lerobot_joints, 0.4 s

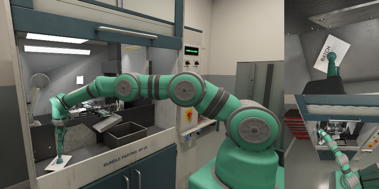R joints 62 62 17 31 -18 76 8, 445 -680 14, 9 -6 -99, -100 3 -9, 0. Torso joints 535. Camera 564 135 478, -62 -77 -16, -78 63 -1
{"j1.pos": 61.6, "j2.pos": 61.8, "j3.pos": 17.4, "j4.pos": 30.9, "j5.pos": -18.1, "j6.pos": 75.6, "j7.pos": 7.6, "grip.pos": 0, "t1.pos": 535.2}

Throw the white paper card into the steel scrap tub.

{"j1.pos": 60.3, "j2.pos": 46.1, "j3.pos": 25.2, "j4.pos": 41.6, "j5.pos": -20.9, "j6.pos": 72.9, "j7.pos": 24.9, "grip.pos": 0, "t1.pos": 535.2}
